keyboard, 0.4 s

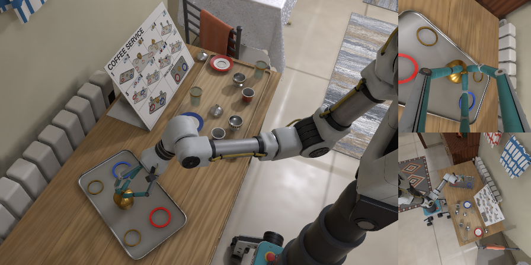R -188 963 484, -61 76 -23, -64 -31 70, 10, tips 0 -12 199, 10 5 199, -10 6 199. Base. Camera 1049, 4 80 60, 100 -5 0

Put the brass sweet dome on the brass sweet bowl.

> f4 x10 thumb 0 -4 1 index 4 3 1 middle -6 4 2
